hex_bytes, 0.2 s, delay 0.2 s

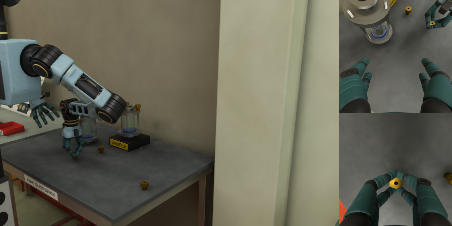R -440 580 1409, 0 100 0, 76 0 65, 0, tips 19 -3 130, 19 9 130, -19 8 131, -19 -6 131. L -614 482 1605, 52 85 -9, -16 -1 -99, 108, tips 19 62 131, 19 -62 131, -19 -62 131, -19 62 131. Base. Camera 617, 0 27 96, 100 0 0

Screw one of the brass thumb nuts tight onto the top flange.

8829835FC8008085FEFFF800800800800800800800800800800800800800800800800800800093800800800800800800800800800800800800800800800
